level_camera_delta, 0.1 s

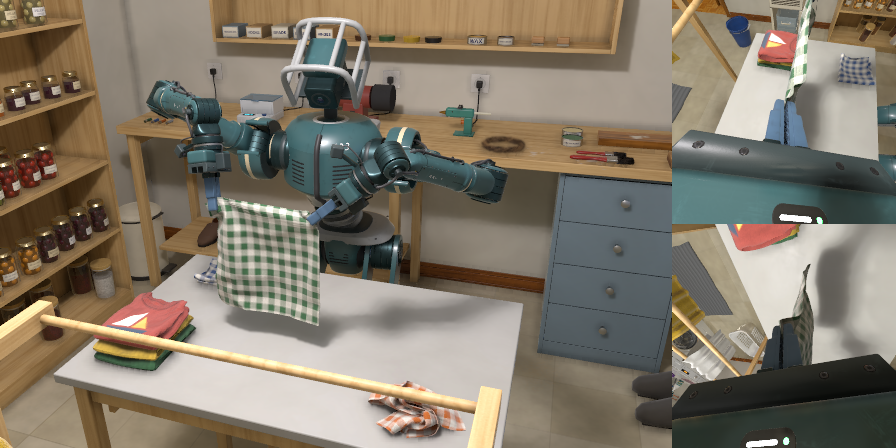R -285 538 1309, 8 93 -36, 32 32 89, 2. L -58 541 1231, -78 63 6, 25 21 94, 3. Base. Camera 1661, -1 41 91, 100 2 0

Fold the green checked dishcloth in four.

R499497500501500502498 L501500499500500501502 B500500500
